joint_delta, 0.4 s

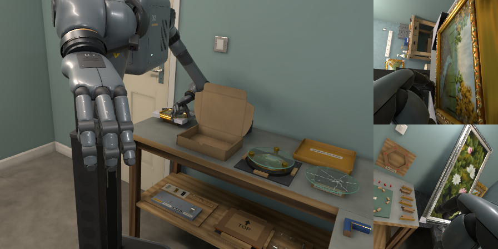R joints 0 22 62 131 16 -100 3, 271 -648 434, 13 -17 -98, 61 -77 21, 96, tips 17 -13 122, 29 106 123, 6 107 125, -18 107 121. L joints -22 74 -28 70 127 -86 155, 113 499 52, 29 -57 -77, 85 52 -7, 51, tips 16 -1 124, 28 -94 125, 6 -44 71, -13 -40 63. Torso joints 837. Base. Camera 448 -993 622, -18 91 -36, 97 23 7

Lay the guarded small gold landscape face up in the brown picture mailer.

Rt500500500 L501500500500500500500513t501509500i501492500m500500503r500500503 B500500500
